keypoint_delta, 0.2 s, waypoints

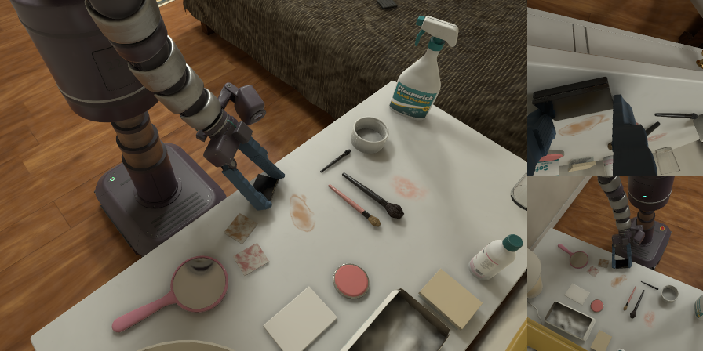R 30 722 519, 65 74 -16, 32 -7 95, 73. Camera 745, 0 81 59, 100 0 0

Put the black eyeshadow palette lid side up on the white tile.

R503483486500499500502500490
